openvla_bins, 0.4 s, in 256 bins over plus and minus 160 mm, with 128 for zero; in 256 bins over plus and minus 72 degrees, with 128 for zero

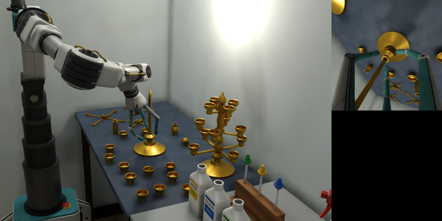R -72 92 1545, 29 77 56, -91 3 42, 57, tips 0 -32 199, 34 19 200, -29 16 199. Base. Camera 719, 2 -94 -35

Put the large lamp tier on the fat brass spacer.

85 74 115 127 125 128 67 128 130 128 126 127 128 129 127 128 128 128 128
